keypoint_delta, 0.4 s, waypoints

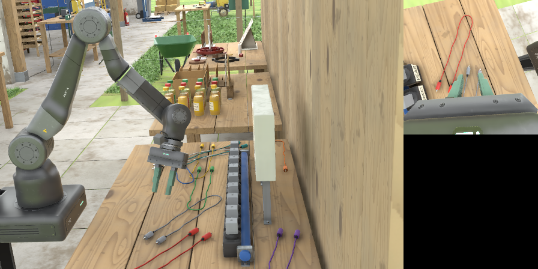R -161 631 1438, -26 90 -36, -93 -13 34, 33. Base. Camera 794, -2 31 95, 100 7 0

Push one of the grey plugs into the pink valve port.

R510577497488487479501500505 B500500500
